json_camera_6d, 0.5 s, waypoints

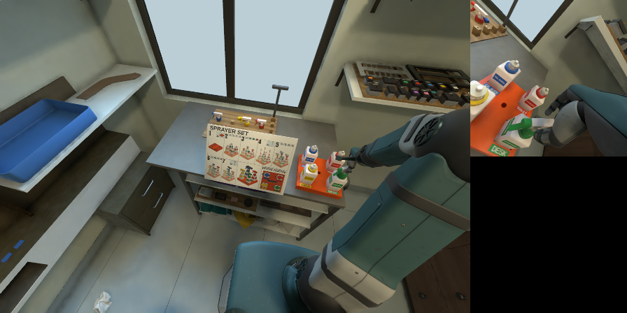R 492 45 757, 11 65 75, 46 -71 54, 20, tips 15 23 125, 15 71 126, 6 43 74. Base. Camera 825, 0 -61 -79
{"arm": {"position": [0.492, 0.045, 0.757], "rotation": [-0.882, -0.283, 0.376, 0.457, -0.705, 0.542], "gripper": 0.020, "thumb": [0.015, 0.023, 0.125], "index": [0.015, 0.071, 0.126], "middle": [0.006, 0.043, 0.074]}, "base": [0.000, 0.000, 0.000]}

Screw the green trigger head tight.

{"arm": {"position": [0.491, 0.044, 0.757], "rotation": [-0.882, -0.282, 0.377, 0.457, -0.705, 0.542], "gripper": 0.006, "thumb": [0.015, 0.032, 0.125], "index": [0.016, 0.060, 0.126], "middle": [0.006, 0.043, 0.073]}, "base": [0.000, 0.000, 0.000]}
